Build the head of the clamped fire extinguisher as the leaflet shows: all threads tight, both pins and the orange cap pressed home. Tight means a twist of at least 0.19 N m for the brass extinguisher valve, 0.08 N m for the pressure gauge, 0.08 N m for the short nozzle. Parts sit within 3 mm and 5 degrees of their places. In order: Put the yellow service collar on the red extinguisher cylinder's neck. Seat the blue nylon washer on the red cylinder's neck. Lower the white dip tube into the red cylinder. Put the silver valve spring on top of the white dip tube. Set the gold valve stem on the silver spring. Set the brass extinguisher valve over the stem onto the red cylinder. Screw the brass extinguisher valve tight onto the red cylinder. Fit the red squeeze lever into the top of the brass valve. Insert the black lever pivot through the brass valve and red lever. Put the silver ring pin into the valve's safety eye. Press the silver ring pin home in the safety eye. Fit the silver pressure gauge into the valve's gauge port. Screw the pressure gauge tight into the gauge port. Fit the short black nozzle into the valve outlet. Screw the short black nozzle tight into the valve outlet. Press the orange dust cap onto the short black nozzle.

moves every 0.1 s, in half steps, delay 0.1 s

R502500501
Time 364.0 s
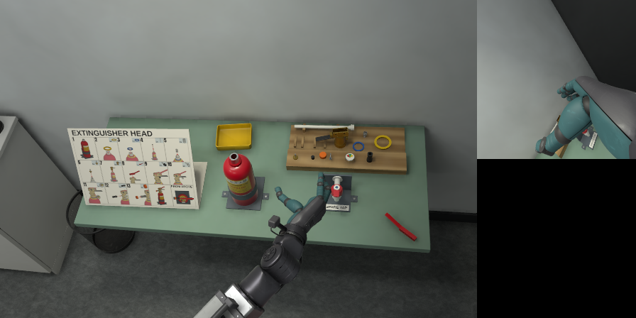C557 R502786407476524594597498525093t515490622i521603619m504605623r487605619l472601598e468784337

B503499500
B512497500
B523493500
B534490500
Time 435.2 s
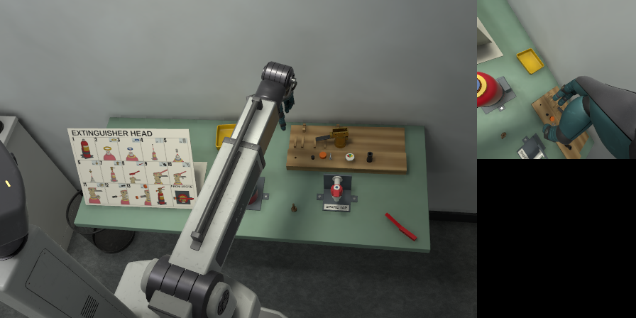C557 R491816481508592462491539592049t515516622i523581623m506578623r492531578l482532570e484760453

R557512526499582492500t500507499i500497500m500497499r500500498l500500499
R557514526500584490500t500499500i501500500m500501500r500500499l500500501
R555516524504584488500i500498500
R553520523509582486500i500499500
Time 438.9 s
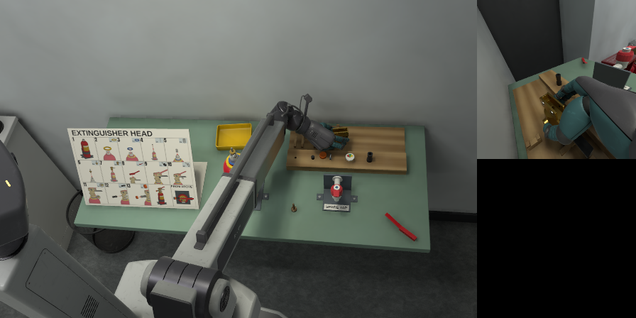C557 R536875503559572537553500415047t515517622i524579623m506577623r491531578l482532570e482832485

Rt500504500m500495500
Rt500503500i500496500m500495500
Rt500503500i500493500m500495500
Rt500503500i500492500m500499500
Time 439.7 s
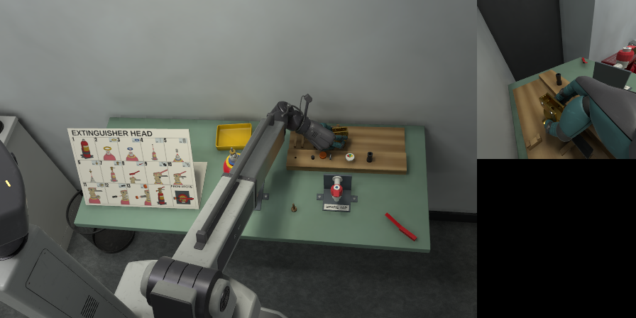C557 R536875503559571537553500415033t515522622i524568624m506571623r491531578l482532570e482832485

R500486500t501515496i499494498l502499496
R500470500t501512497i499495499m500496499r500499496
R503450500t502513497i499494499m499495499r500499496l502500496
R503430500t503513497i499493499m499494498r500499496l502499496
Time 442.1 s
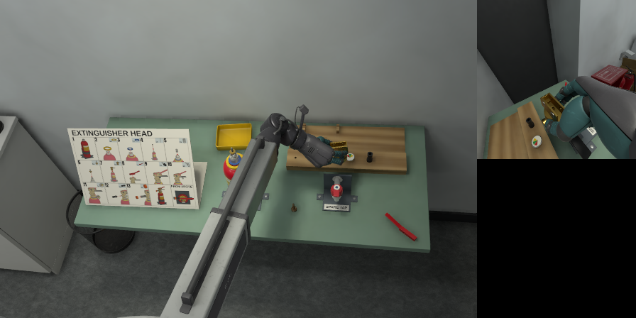C557 R532845468559571537553500415029t515524622i524568623m506568622r492529564l483531556e478805449

hold
hold
hold
hold
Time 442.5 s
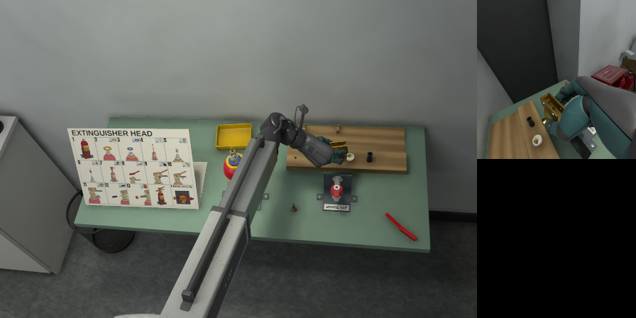C557 R532845469559572537553500415029t515524622i524568623m506568622r492529564l483531556e477805449

hold
R484484497493492512500
R464466494484482529500
R445446491479468542500
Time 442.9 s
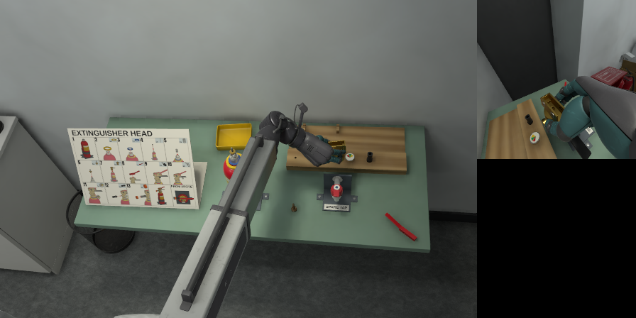C557 R529843468553577536556500417029t515524622i524568623m506568622r492529564l483531556e477803449

R432434491475456552500
R425428491477446556500
R427428492481438555500
R429432492487432551500
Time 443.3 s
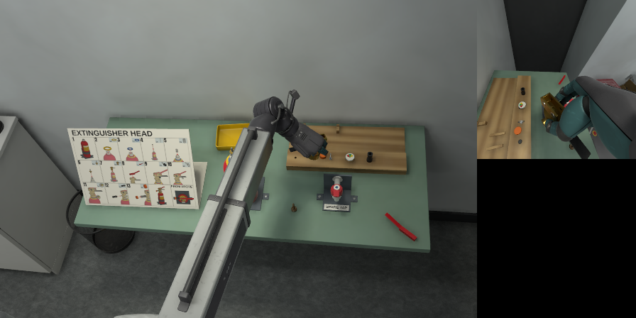C557 R512830466508594532579514440029t515524622i524568623m506568622r492529564l483531556e476780442

R431434493492430548500
R431438493497428544500
R433440494503426541500
R434444495508422538500
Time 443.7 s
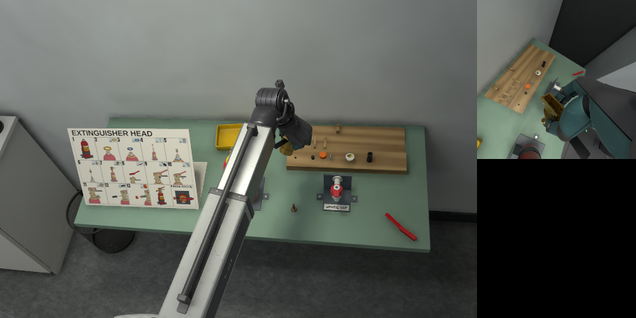C557 R495816464462590519590541485029t515524622i524568623m506568622r492529564l483531556e479762433

R436446497512422533500
R438450496517422530500
R438454496523422529500
R440456498527424527500
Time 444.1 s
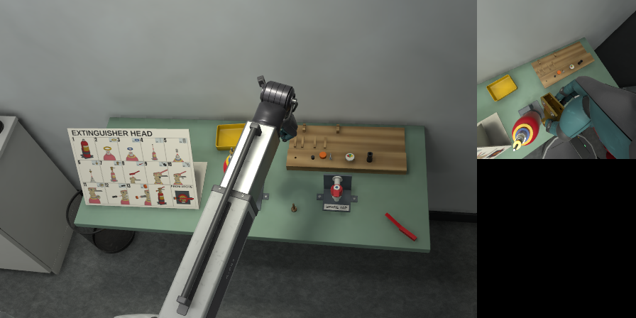C557 R480804462437578497571559539029t515525622i524568623m506568622r492529564l483531556e482753427

R443458497529426524500
R443464497536426522500
R444468499540428520500
R448474497543430520500
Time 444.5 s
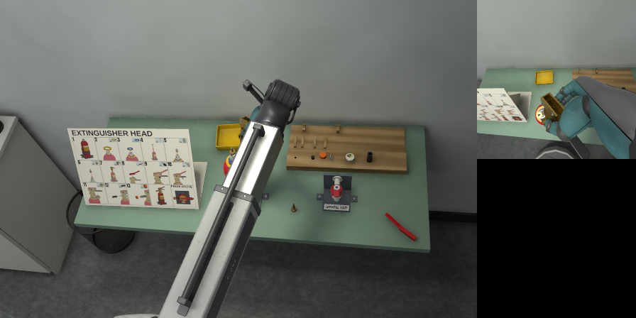C557 R466796461433570477527552581029t515525622i524568623m506568622r492529564l483531556e485750425

R451480496546434522500
R457494496551438523500
R464506497552444522500
R477522497540460517500
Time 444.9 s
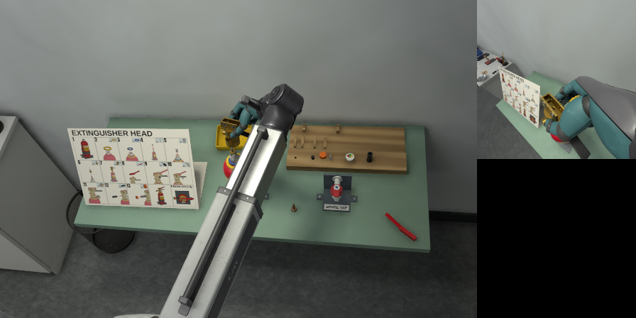C557 R456793460436571470477519595029t515525622i524568623m506568622r492529564l483531556e487755426

R490532500526476513500
R499524502512488507500
R502508501
hold
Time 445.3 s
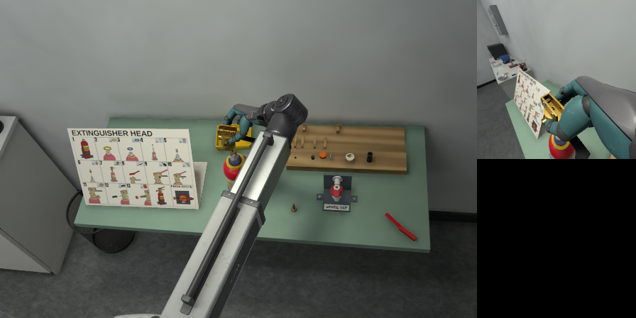C557 R453798460435571472460501592029t515525622i524568623m506568622r492529564l483531556e488764427

hold
R500510503502496494500
R499522504504492485500
R498532506503492484500
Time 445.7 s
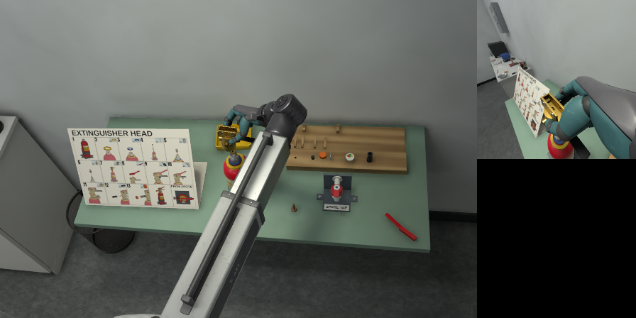C557 R453799460438573471459501591029t515525622i524568623m506568622r492529564l483531556e488765427

R497538503503494487500
R499544502
R502544501
R503528500
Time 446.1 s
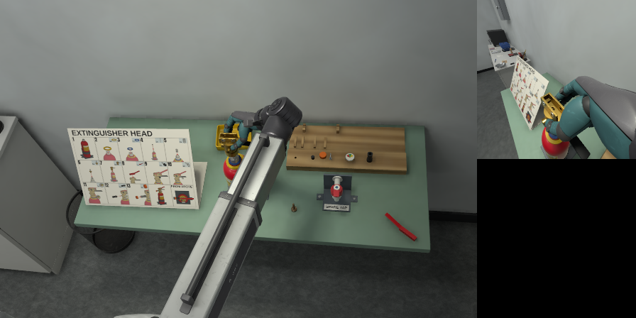C557 R453809460445578470456503590029t515525622i524568623m506568622r492529564l483531556e485769429

R503508500
hold
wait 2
R502506501
R502514501500498500500
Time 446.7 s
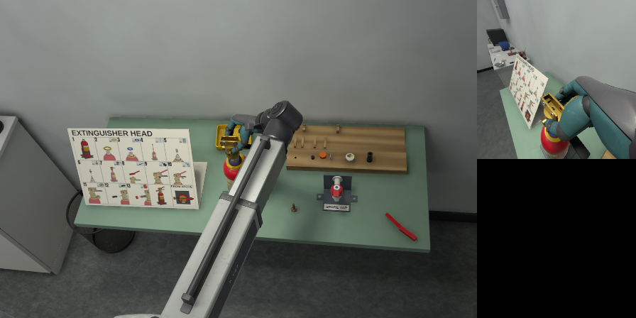C557 R453811460445578470456503590029t515525622i524568623m506568622r492529564l483531556e485772429

R502522501
R502526501
R502522501
R502516501
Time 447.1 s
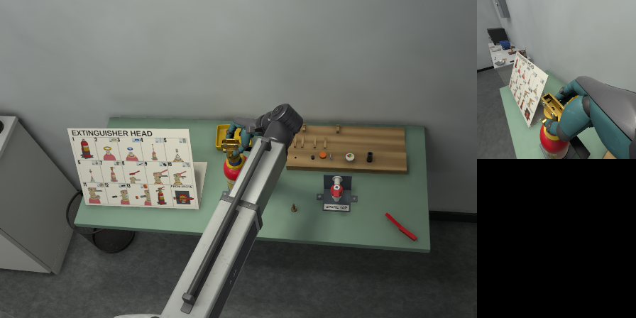C557 R453816460445578470455503589029t515525622i524568623m506568622r492529564l483531556e486776429

hold
hold
hold
R503500497500536500500
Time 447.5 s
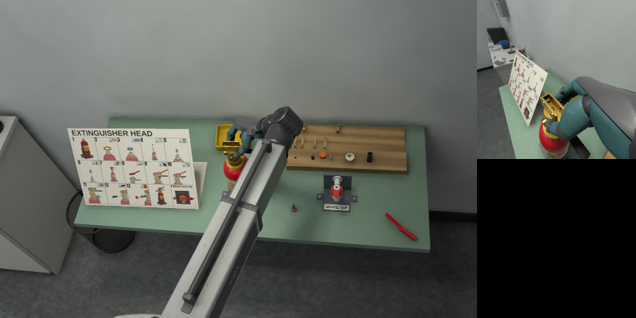C557 R453818460445578470455503589029t515524622i524568623m506568622r492529564l483531556e486778429

R505500494500570500500
R503500490500582500500
R503500490500584500500
R500500490501586498500
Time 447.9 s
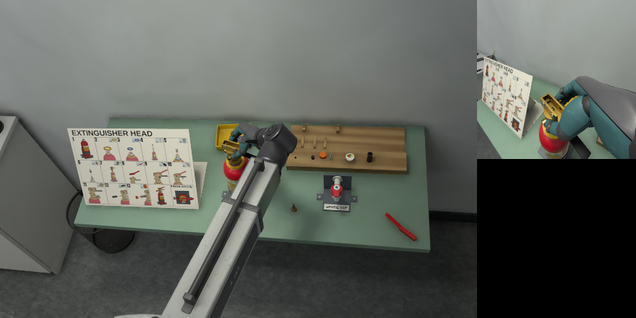C557 R453818460438578494494503600029t515524622i524567623m506567622r492529564l483531556e479778413

R499500492501580498500
R499500494500550500500
R501500498500518500500
hold
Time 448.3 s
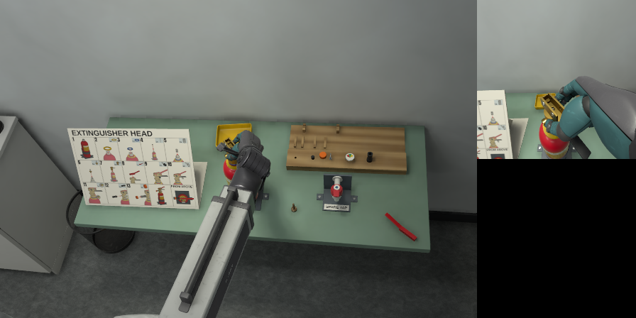C557 R453818459443578526544503590029t515524622i524568623m506568622r492529564l483531556e464777397

R502500501
Rt503514496i498492498m500495498r500500499
Rt501505499i499497500m500498500
R502498501t500499500i500501500m500501500r499500500l499500500
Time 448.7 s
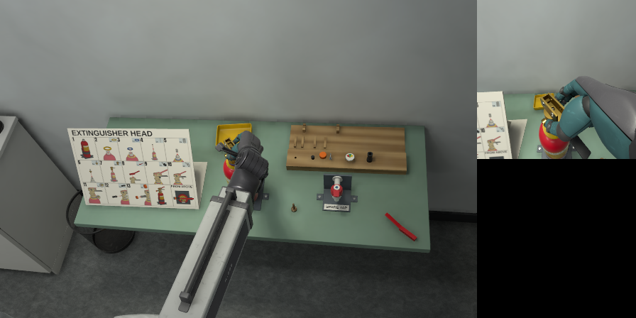C557 R453818459444578526546503589029t515524622i524568623m506568622r492529564l483531556e463777397

Rr499500500l499500500
Ri500501500m500501500r500500499l501500500
Rt500499500m500501500r501500500l501500500
Rt500497500i500503500m500503500
Rt500494500i500507500m500507500r500500503l500500502
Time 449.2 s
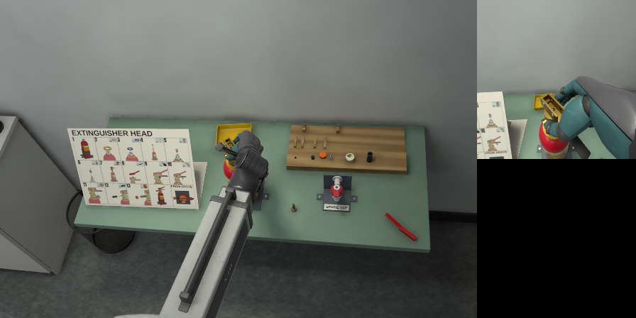C557 R453818459444578526546503589034t515522622i524570623m506570623r493529564l483531556e463777397

Ri500507500m500507500r499500503l500500508
Rt500498500r499501509l500500507
Rl500501509
R502492501t500506500i500493500m500496500r499502508l500502509
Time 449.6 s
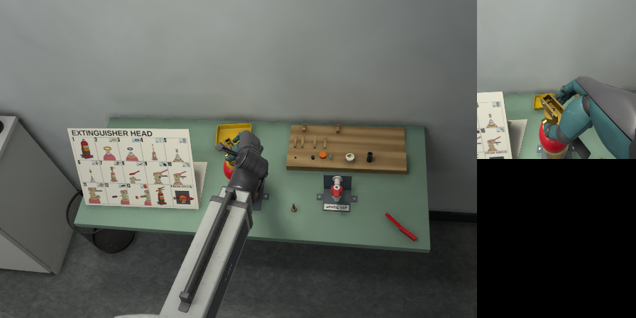C557 R453818459444578526546503589046t515517622i524577623m506577623r492529571l483531563e463777397

R502472501t500509500i500490500m500493500
R502454501t500511500i500488500m500490500
R502442501t500511500m500489500
R503438500495506496500t501504499m500499500
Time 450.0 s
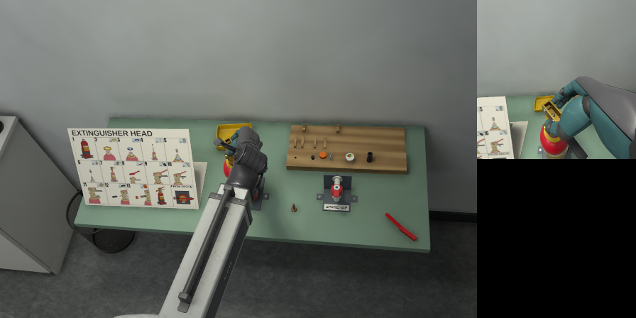C557 R453811459444578526546503589029t515525623i524569624m506569623r491531578l482532570e463773397

R511438496484516485500t502516493i499489497m500496497r500499496l500500498
R519454492473528476500t504530486i497480494m499485493l501499496
R532482490464540465500t499496501i500501500m500501501r500501500l500500502
R541510487459548459500t498489506i501506502m500502503r500501502
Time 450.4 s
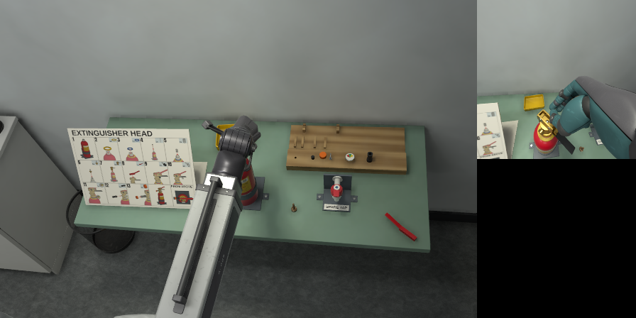C557 R457800458459588522560508580000t517546615i522554621m506557619r491531576l482531567e458759398

R544532487456550456500t499490505i501507502m500506503l500501503
R543550489454550458500t502513496i499495499m500494498r500499497l501500499
R539564490458546460500t500501500i501500500m500499500r500499500l500501501
R528566494465536467500i501501500m500499501
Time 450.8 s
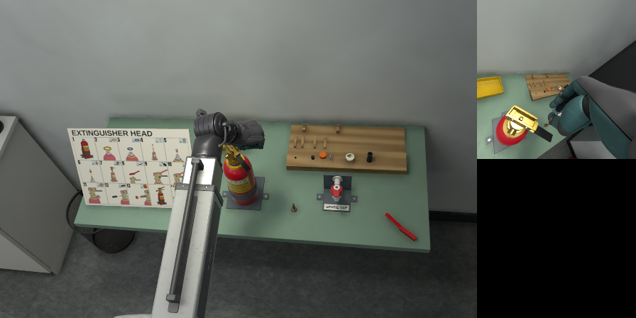C557 R467808454492600500586507550004t516541619i523558622m506560621r491531577l482532569e446757410

R514560499479522478500
R499544489
R484522466497502497500r500500499
R464506450t500499501
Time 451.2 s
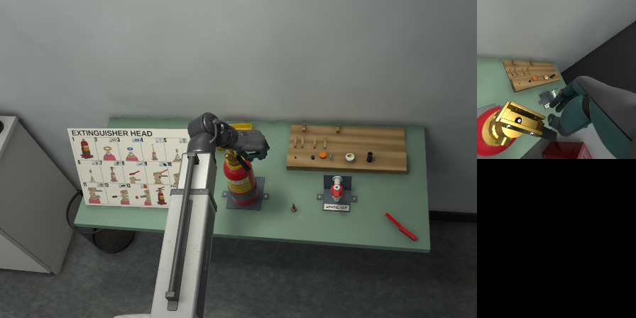C557 R469819451505599488593500537011t515535621i524561622m506561623r491531579l482533571e440767419

R436502445
R415502459
R402502484
R401500517t500498500
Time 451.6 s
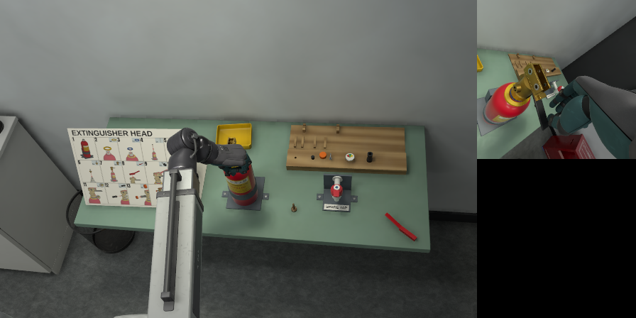C557 R453819441505599488593500537011t515535622i524561622m506561623r491531579l482533571e429768409

R410500548
R429502571
R454502591
R482500601
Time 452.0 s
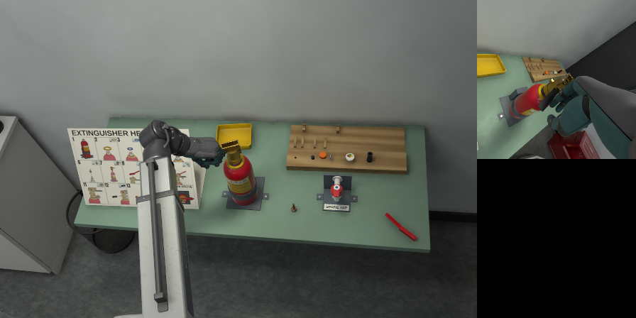C557 R435819452506599487593500537013t515533622i524561622m506561623r491531579l482533571e413768418

R513500604t500501500
R545500593
R571500578
R589502552
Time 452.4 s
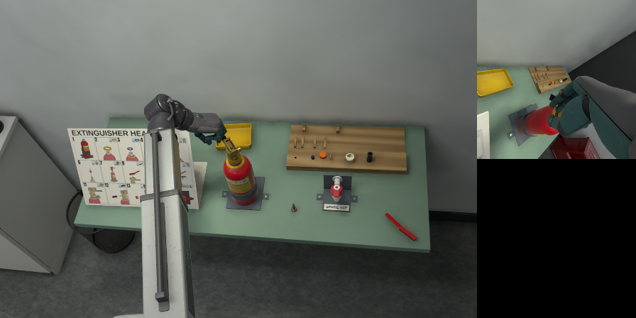C557 R439819473505599486593501537012t515534622i524561622m506560622r491531579l482533571e414768439

R602502524
R604500492m501502501
R597500463
R582500438m500502501
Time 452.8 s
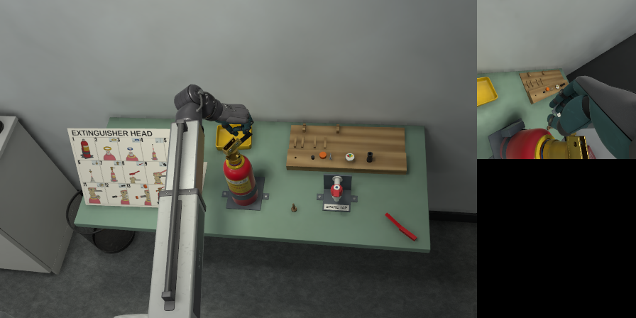C557 R460819476504599487593501537012t515534622i524561622m506560623r491531579l482533571e431768445

R558500416
R530500403m500502500
R501500398m500501500
R470500404m500499500
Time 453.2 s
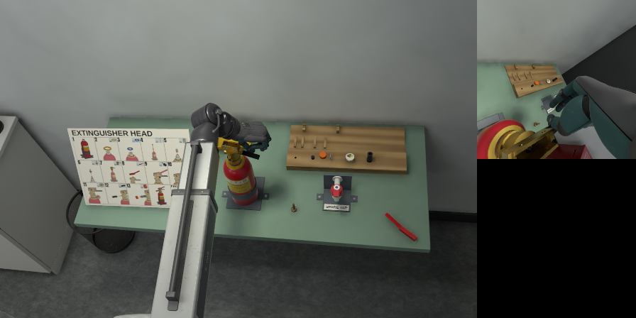C557 R470819457505599487593500537012t516534622i524561622m506562623r491531579l482533571e442768428

R442500419
R420502443t499499500
R406502470
R400500499
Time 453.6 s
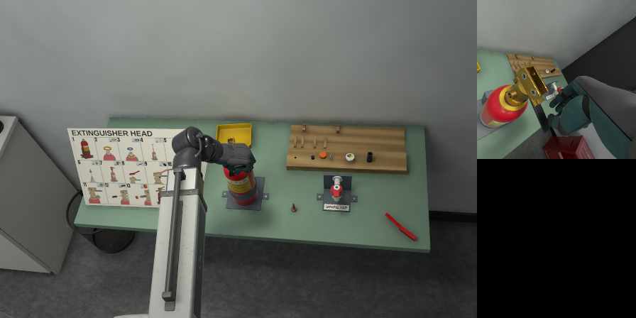C557 R456819441505599488593500537011t515535622i524561622m506561623r491531579l482533571e432768410

R404500530
R416500558t500498501
R437500583
R464500595t500499500
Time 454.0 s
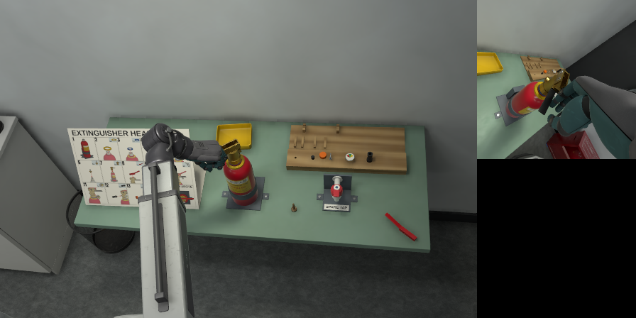C557 R437819449506599487593500537013t514534622i524561622m506561623r491531579l482533571e415768415

R493502595t501501500
R513500583m500501500
R524500566
R524500543
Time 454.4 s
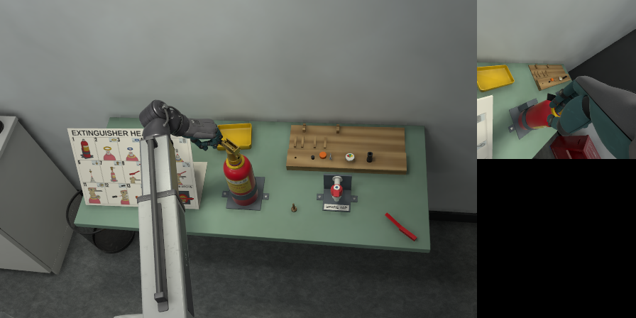C557 R435819468505599486593500537012t515534622i524561622m506561623r491531579l482533571e411768435

hold
R506500502
hold
hold
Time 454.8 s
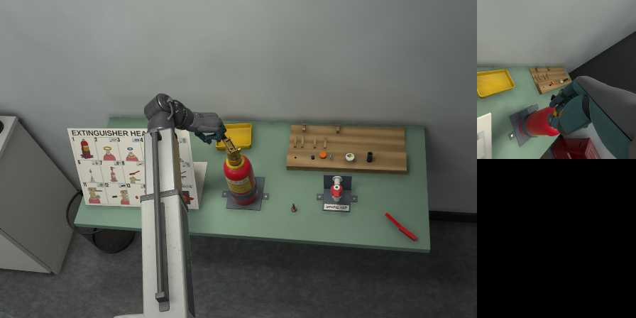C557 R437819472505599487593500537012t515534622i524561622m506561623r491531579l482533571e413768440

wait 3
R503500500
hold
hold
R523502519m500501500
R549502535
R575502535497500500500
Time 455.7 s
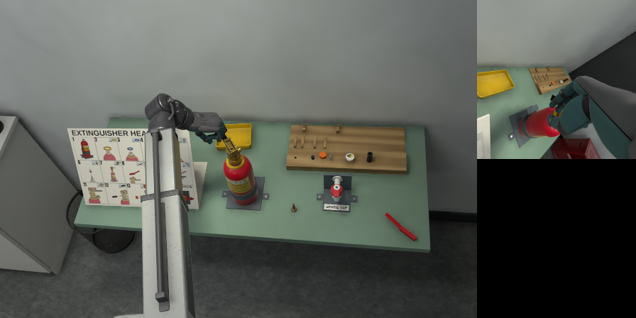C557 R439819473505599487593500537011t515534622i524561622m506560622r491531579l482533571e415769441

R595502523m500502500
R602500495
R597500466m501502501
R582500438
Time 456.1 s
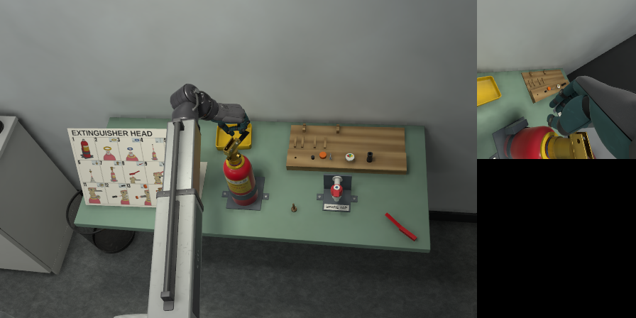C557 R458820477505599485593501537012t515534622i524561622m506561622r491531579l482533571e431769446

R561500418m500502501
R531500404
R504500397m499500500
R470500404t499500500m500499500
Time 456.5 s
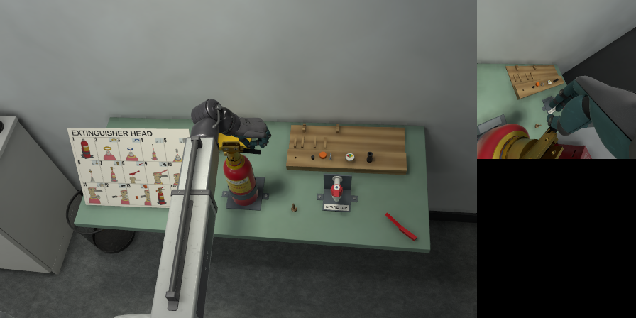C557 R471820461505599486593501537013t516534622i524561622m507563623r491531579l482533571e442769429

R443500418
R420500440t498499500m500499500
R407500465
R402500497
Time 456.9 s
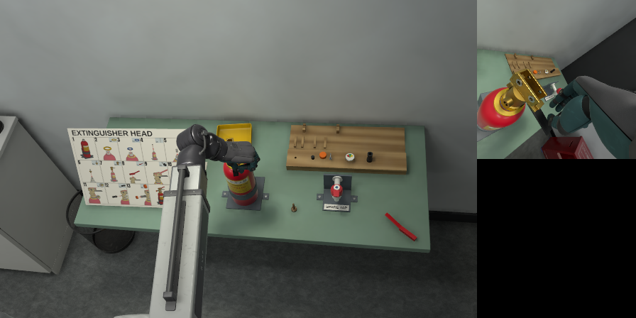C557 R459820442505599486593500537012t515535622i524561622m506562623r491531579l482533571e432769411

R402500529t500498500
R416500558
R434502581
R463502596t501500500
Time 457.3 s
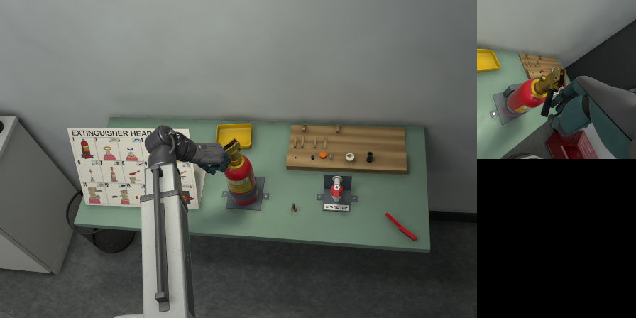C557 R439820447506599486593500537013t514534622i524561622m506561623r491531579l482533571e415769415

R494502603
R527500600502500501500
R553500590
R578500569
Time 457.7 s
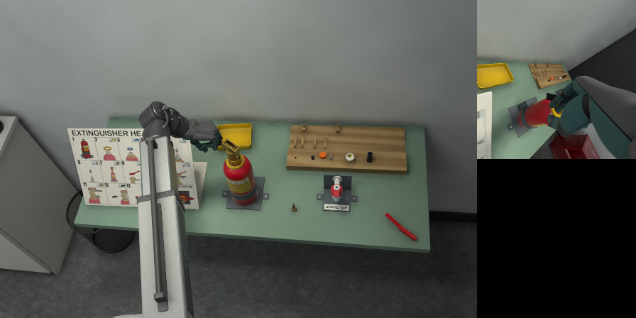C557 R436820468505599485593500536013t515533622i524560622m506561623r491531579l482533571e412769437

R596502544
R602502514
R601500484
R587500457
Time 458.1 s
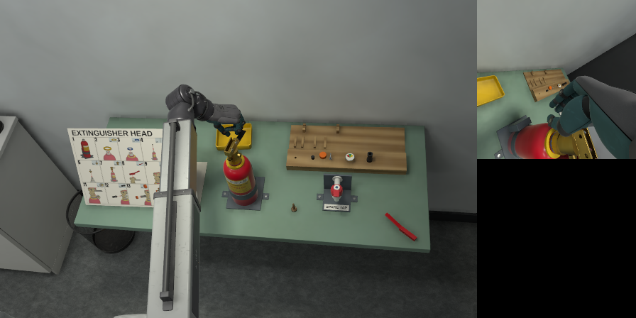C557 R454820478505599486593501537012t515534622i524561622m506560623r491531578l482533571e428769447

R568500442
R545500441
R528500450m500501500
R514500470
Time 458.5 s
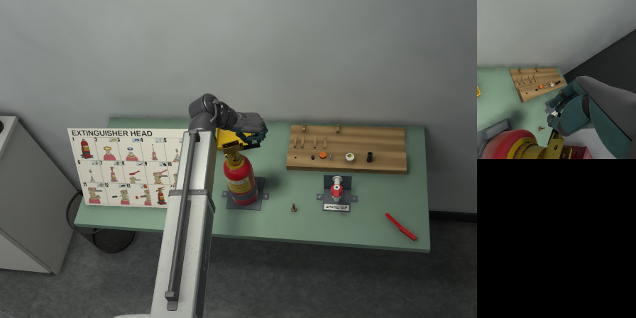C557 R469820467505599486593501537012t515534622i524561622m506560623r491531578l482533571e440769435

hold
Rt494500500
Rt493500500
Rt492500500
R502500494500498500500t491500500
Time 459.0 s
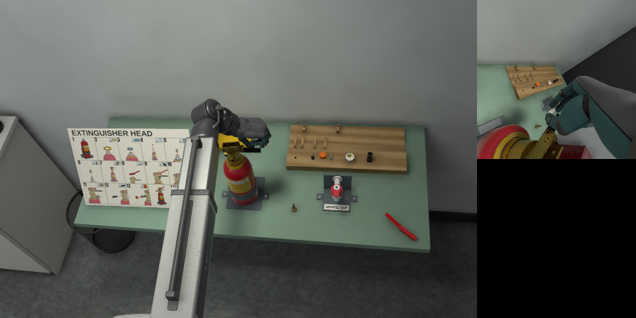C557 R470820464505599486593500536013t520534622i524561622m506562623r491531578l482533571e441769432

R503500490t491501499
R502500488499498502500t490501499
R500500490t490500499
R500500490
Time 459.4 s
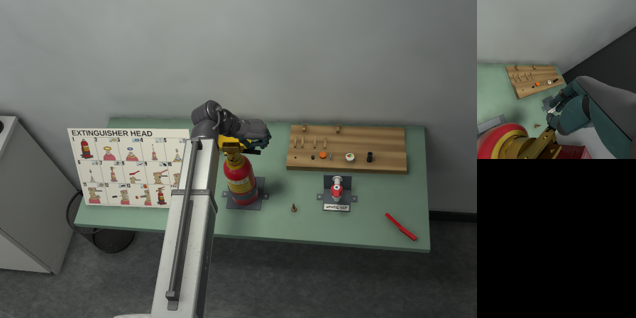C557 R470820462505599486593501537011t517536621i524561622m506562623r491531578l482533571e442769430

R500500490t490497500
R500500490
R502500491t488494501
Rt486493501
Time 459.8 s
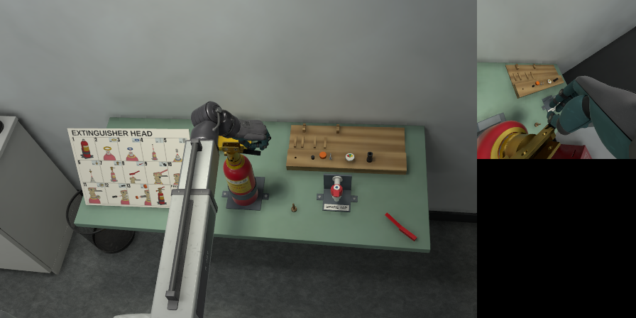C557 R470820462504599486593501537008t519539620i524561622m506562623r491531578l482533571e442769429

Rt485492501
R502500494t484491501
R503500503t483490501
R504498511t483490501
R503488513t484491501
R502476510
